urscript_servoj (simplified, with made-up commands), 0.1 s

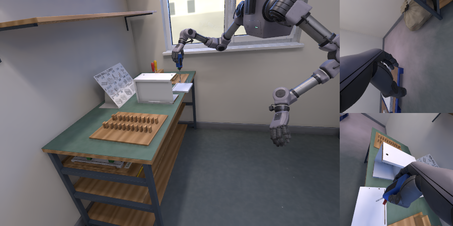R joints 15 41 109 61 -84 -23, 507 -382 1056, 1 -1 -100, 77 64 0, 36, tips 15 21 124, 23 72 125, 5 72 126, -13 71 122, -32 67 110. L joints -52 24 105 -39 -55 60, 108 502 816, -31 47 -83, -88 -48 6, 65, tips 15 -6 124, 24 -87 125, 5 -87 125, -14 -86 122, -36 -87 109. Torso joints 559. Base. Camera 640 1208 1417, 0 -88 -47, -99 6 -11
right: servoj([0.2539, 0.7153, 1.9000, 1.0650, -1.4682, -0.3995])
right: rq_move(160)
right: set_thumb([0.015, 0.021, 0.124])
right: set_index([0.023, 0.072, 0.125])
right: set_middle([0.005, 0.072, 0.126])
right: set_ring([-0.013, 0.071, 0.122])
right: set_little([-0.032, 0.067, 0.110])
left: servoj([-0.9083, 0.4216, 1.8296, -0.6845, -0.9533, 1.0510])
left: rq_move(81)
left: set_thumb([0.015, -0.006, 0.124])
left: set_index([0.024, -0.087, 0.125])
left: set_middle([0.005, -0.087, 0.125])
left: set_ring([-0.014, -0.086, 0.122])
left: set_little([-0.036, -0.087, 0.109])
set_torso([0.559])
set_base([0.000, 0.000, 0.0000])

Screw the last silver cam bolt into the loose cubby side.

right: servoj([0.3048, 0.5694, 1.9314, 1.0304, -1.6118, -0.4994])
right: rq_move(199)
right: set_thumb([0.019, 0.060, 0.109])
right: set_index([0.022, 0.051, 0.119])
right: set_middle([0.005, 0.060, 0.122])
right: set_ring([-0.013, 0.063, 0.120])
left: servoj([-0.9082, 0.4221, 1.8292, -0.6840, -0.9520, 1.0523])
left: rq_move(82)
left: set_thumb([0.015, -0.007, 0.124])
left: set_ring([-0.014, -0.087, 0.122])
left: set_little([-0.037, -0.087, 0.109])
